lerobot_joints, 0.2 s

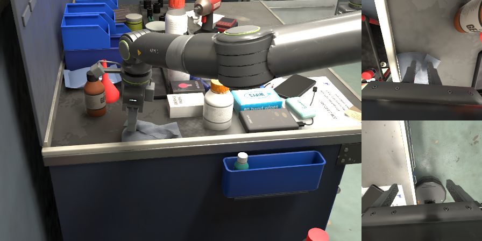R joints 60 -21 57 -5 -115 28, 595 66 992, 0 0 -100, 0 -100 0, 110. L joints -12 82 63 87 -68 51, 321 768 932, 10 9 -99, 99 -15 8, 25. Torso joints 761. Camera -533 794 1496, 82 -14 -55, -15 -99 3
{"right_j1.pos": 60.3, "right_j2.pos": -20.9, "right_j3.pos": 57.3, "right_j4.pos": -4.6, "right_j5.pos": -114.7, "right_j6.pos": 28.2, "right_grip.pos": 100, "left_j1.pos": -12.5, "left_j2.pos": 82.3, "left_j3.pos": 62.5, "left_j4.pos": 87.3, "left_j5.pos": -68.3, "left_j6.pos": 51.1, "left_grip.pos": 22, "t1.pos": 760.5}

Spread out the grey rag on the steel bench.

{"right_j1.pos": 60.3, "right_j2.pos": -20.8, "right_j3.pos": 57.4, "right_j4.pos": -4.6, "right_j5.pos": -114.7, "right_j6.pos": 28.1, "right_grip.pos": 100, "left_j1.pos": -11.0, "left_j2.pos": 80.1, "left_j3.pos": 61.6, "left_j4.pos": 84.6, "left_j5.pos": -68.0, "left_j6.pos": 50.5, "left_grip.pos": 18, "t1.pos": 760.6}
